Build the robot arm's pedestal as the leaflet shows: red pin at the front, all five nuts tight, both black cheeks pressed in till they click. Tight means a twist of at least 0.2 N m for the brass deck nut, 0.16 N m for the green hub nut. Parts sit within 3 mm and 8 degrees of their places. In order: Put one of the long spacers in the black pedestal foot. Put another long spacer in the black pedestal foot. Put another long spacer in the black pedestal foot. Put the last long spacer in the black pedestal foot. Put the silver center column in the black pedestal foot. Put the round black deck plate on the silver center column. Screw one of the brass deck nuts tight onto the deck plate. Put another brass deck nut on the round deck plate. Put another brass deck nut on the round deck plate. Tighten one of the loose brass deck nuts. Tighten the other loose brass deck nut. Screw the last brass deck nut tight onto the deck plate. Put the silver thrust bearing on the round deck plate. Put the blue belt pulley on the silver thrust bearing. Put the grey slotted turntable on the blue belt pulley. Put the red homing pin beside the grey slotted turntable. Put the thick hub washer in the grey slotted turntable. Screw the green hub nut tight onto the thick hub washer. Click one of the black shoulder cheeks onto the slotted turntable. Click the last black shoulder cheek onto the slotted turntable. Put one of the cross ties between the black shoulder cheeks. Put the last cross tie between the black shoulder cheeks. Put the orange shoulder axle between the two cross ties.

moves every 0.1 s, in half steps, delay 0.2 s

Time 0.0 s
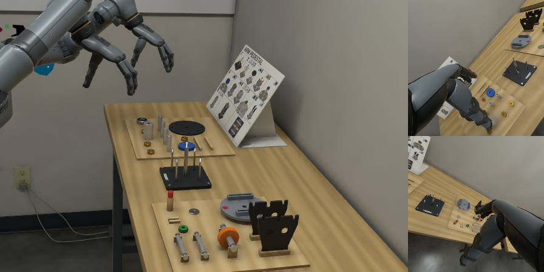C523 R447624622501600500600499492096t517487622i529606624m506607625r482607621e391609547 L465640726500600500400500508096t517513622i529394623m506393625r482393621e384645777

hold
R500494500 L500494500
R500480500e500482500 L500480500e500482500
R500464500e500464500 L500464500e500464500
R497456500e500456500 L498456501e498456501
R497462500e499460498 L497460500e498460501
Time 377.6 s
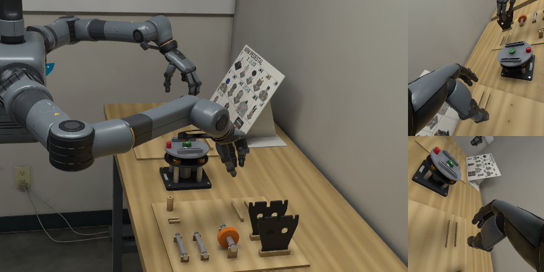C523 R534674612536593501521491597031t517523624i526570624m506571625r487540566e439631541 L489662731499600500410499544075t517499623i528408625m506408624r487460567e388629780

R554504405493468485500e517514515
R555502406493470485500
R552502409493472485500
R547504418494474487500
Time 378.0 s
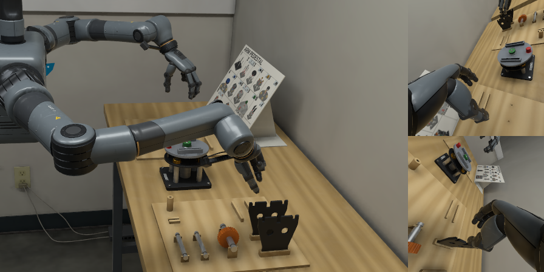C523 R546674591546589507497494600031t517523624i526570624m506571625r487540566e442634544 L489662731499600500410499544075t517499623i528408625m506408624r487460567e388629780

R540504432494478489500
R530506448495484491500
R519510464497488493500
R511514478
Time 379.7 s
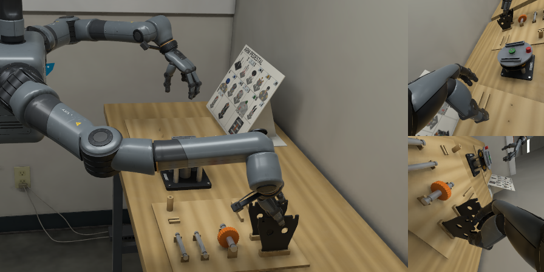C523 R556688575551585511477501597020t517528624i525565625m506564625r487540566e453642556 L489662731499600500410499544075t517499623i528408625m506408624r487460567e388629780

Rt500504500i500495500m500495500e500494497
Rt500504500i500495500m500495500
Rt500504500i500495500m500495500
Rt500504500i500495500m500495500
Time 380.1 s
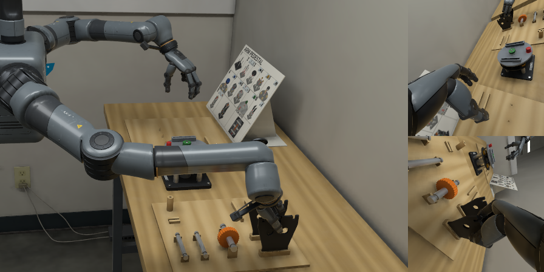C523 R556691575552585511477501597009t517533624i525560625m506558625r487540566e453641556 L489662731499600500410499544075t517499623i528408625m506408624r487460567e388629780

Rt500505500i500495500m500495500
Rt500501500m500499500
Rt501513495i500495497m500494496r500500499
Rt503526489i499489495m500488493r500500497
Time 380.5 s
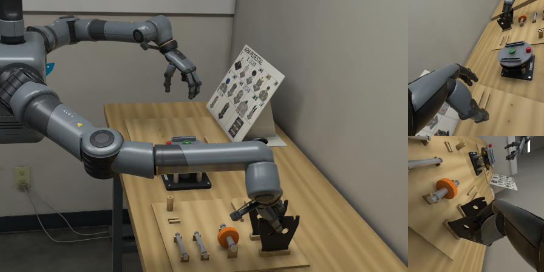C523 R556691575552585511477501597003t517535624i524555625m506554626r487540566e453641556 L489662731499600500410499544075t517499623i528408625m506408624r487460567e388629780

Rt505535482i499484492m500484490
Rt505532484r500500497
Rt505532484m500483491r500500497
Rm500483490
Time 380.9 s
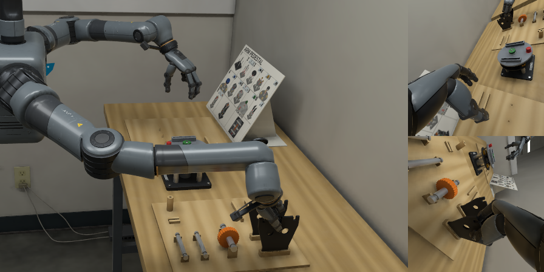C523 R556691575552585511477501597000t516538623i524554624m506554624r487540563e453641557 L489662731499600500410499544075t517499623i528408625m506408624r487460567e388629780

Rr500500497
R500498500
Rr500500497
R501498502
hold
R500498500r500501499
hold
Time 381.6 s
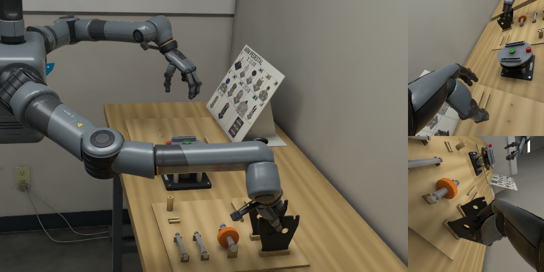C523 R556691575551585511476501597000t516538623i524554624m506554625r487540558e453641557 L489662731499600500410499544075t517499623i528408625m506408624r487460567e388629780

R500488500
R500472500r500501499
R500446500
R498416501
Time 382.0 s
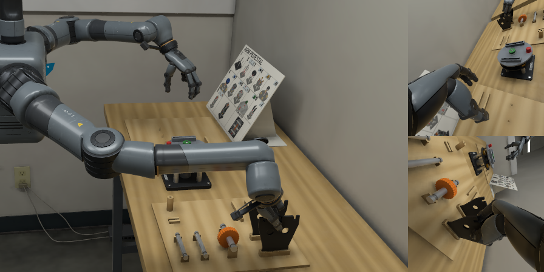C523 R556690575551585511476501597000t516538623i524554624m506554625r487541558e453641556 L489662731499600500410499544075t517499623i528408625m506408624r487460567e388629780

R495398504
R491396515
R484412528
R476438543e477478475
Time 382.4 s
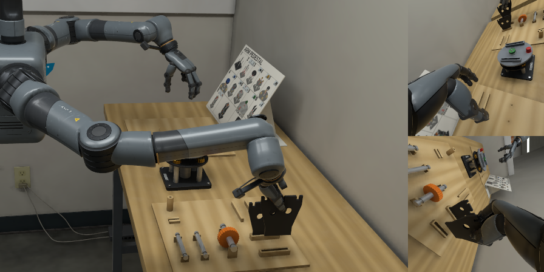C523 R555672576552585511477502597000t516538623i524555624m506554624r487542557e452634553 L489662731499600500410499544075t517499623i528408625m506408624r487460567e388629780

R465464559e474488472
R454480573e469490468
R450488584
R447490590
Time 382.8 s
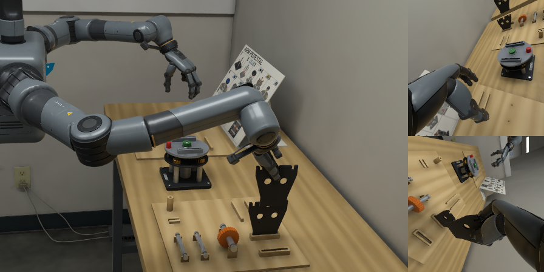C523 R550660587552585511477502597000t516538623i524555624m506554624r487542557e447631548 L489662731499600500410499544075t517499623i528408625m506408624r487460567e388629780

R446490593503498500500
R446490593
R445490591
R445490591e499490498
